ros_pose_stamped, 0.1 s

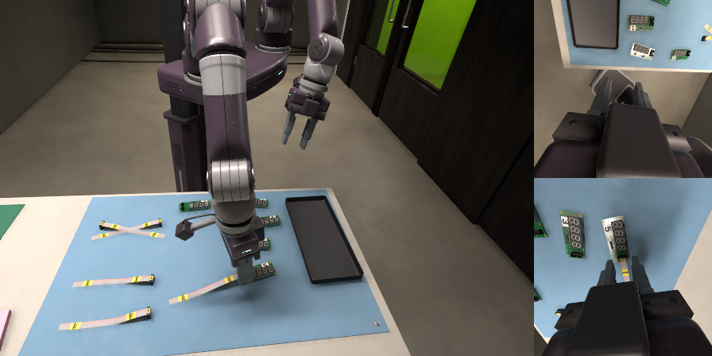R 381 -530 41, 6 7 -100, 78 -63 0, 31. L 333 -205 158, -10 -29 -95, -84 -49 24, 40. Camera 580 -870 556, -34 73 -59, 88 47 7
right_pose: {position: {x: 0.3807, y: -0.5304, z: 0.0406}, orientation: {x: -0.901, y: -0.431, z: -0.043, w: 0.018}}
right_gripper: {position: 0.0308}
left_pose: {position: {x: 0.3333, y: -0.2048, z: 0.1580}, orientation: {x: 0.863, y: -0.481, z: 0.025, w: 0.151}}
left_gripper: {position: 0.0400}

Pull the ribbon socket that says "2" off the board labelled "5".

right_pose: {position: {x: 0.3796, y: -0.5313, z: 0.0286}, orientation: {x: -0.901, y: -0.431, z: -0.039, w: 0.016}}
left_pose: {position: {x: 0.3335, y: -0.2048, z: 0.1579}, orientation: {x: 0.863, y: -0.481, z: 0.025, w: 0.151}}
